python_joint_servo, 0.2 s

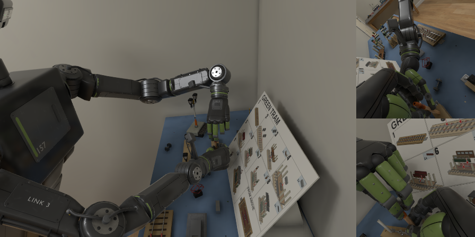R joints 54 -1 -82 59 -145 6 -83, 529 246 80, -13 92 -38, 99 14 0, 2, tips 15 38 124, 23 55 125, 8 55 125, -10 40 62, -21 40 56. L joints 56 35 -35 65 88 -100 -78, 529 253 131, -1 0 -100, 12 99 0, 13, tips 15 -32 124, 24 -61 125, 6 -61 125, -10 -40 66, -21 -39 60. Torso joints 460. Base. Camera 571 -480 635, -20 85 -49, 98 14 -14
right.servo_j([0.940, -0.011, -1.437, 1.035, -2.537, 0.108, -1.450])
right.gripper.move(0.002)
right.move_thumb(0.015, 0.038, 0.124)
right.move_index(0.023, 0.055, 0.125)
right.move_middle(0.008, 0.055, 0.125)
right.move_ring(-0.010, 0.040, 0.062)
right.move_little(-0.021, 0.040, 0.056)
left.servo_j([0.984, 0.617, -0.618, 1.138, 1.535, -1.739, -1.354])
left.gripper.move(0.013)
left.move_thumb(0.015, -0.032, 0.124)
left.move_index(0.024, -0.061, 0.125)
left.move_middle(0.006, -0.061, 0.125)
left.move_ring(-0.010, -0.040, 0.066)
left.move_little(-0.021, -0.039, 0.060)
torso.move(0.460)
base.move(0.000, 0.000, 0.000)

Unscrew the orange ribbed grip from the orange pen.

right.gripper.move(0.000)
right.move_thumb(0.017, 0.056, 0.118)
right.move_index(0.022, 0.047, 0.122)
right.move_middle(0.006, 0.046, 0.121)
right.move_ring(-0.010, 0.040, 0.059)
right.move_little(-0.021, 0.040, 0.054)
left.servo_j([0.979, 0.616, -0.619, 1.137, 1.533, -1.734, -1.359])
left.gripper.move(0.006)
left.move_thumb(0.015, -0.036, 0.124)
left.move_index(0.024, -0.056, 0.125)
left.move_middle(0.006, -0.057, 0.125)
